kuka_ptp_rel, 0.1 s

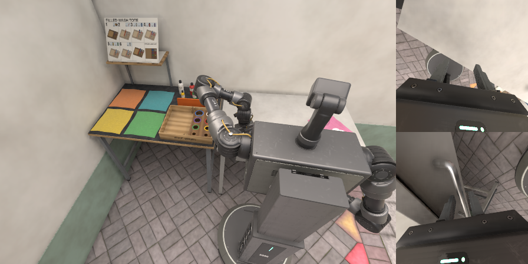R joints -11 29 -41 117 4 -50 -51, 366 -140 699, 58 32 -75, -78 -5 -63, 32. L joints 96 33 -112 130 -65 -12 31, 408 184 896, 7 -13 -99, 45 -88 15, 59. Torso joints 744. Base. Camera -435 239 1855, 64 20 -74, 23 -97 -6

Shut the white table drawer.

R: PTP_REL {A1 -0.45, A2 0.32, A3 0.01, A4 0.92, A5 0.35, A6 -0.43, A7 -0.23}
L: PTP_REL {A1 -0.03, A2 0.06, A3 -0.01, A4 -0.08, A5 0.03, A6 0.02, A7 -0.14}
